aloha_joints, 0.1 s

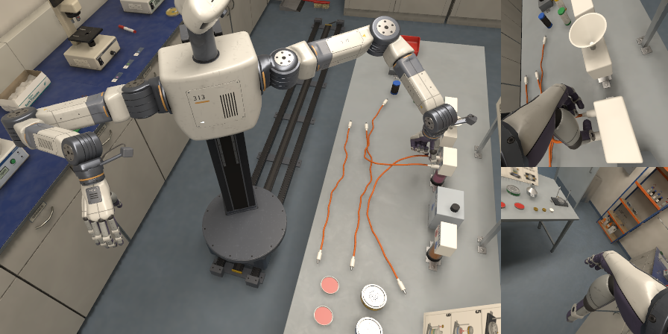R joints 107 88 -89 136 -104 78 -131, 421 -327 1116, 0 0 -100, 100 0 0, 96, tips 15 -12 123, 21 106 124, 4 106 125, -13 107 122, -28 104 102. L joints 75 101 -98 90 -96 78 -20, 297 679 895, 42 -1 -91, 89 -19 41, 13, tips 18 -27 107, 17 -67 107, 6 -43 73, -10 -40 65, -22 -39 57. Torso joints 727. Base. Camera 973 8 1928, -62 5 -78, 20 98 -10
[1.303, 1.770, -1.708, 1.567, -1.669, 1.354, -0.341, 0.14, 0.018, -0.027, 0.107, 0.017, -0.067, 0.107, 0.006, -0.043, 0.073, -0.010, -0.040, 0.065, -0.022, -0.039, 0.057, 1.874, 1.541, -1.546, 2.370, -1.808, 1.359, -2.288, 1.00, 0.015, -0.012, 0.123, 0.021, 0.106, 0.124, 0.004, 0.106, 0.125, -0.013, 0.107, 0.122, -0.028, 0.104, 0.102, 0.727, 0.000, 0.000, 0.000]

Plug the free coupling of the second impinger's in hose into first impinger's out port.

[1.346, 1.833, -1.712, 1.615, -1.684, 1.404, -0.343, 0.14, 0.017, -0.026, 0.106, 0.018, -0.067, 0.108, 0.006, -0.044, 0.074, -0.010, -0.040, 0.066, -0.022, -0.039, 0.059, 1.874, 1.543, -1.545, 2.373, -1.807, 1.360, -2.288, 1.00, 0.015, -0.012, 0.123, 0.021, 0.106, 0.124, 0.004, 0.106, 0.125, -0.013, 0.107, 0.122, -0.028, 0.104, 0.102, 0.727, 0.000, 0.000, 0.000]
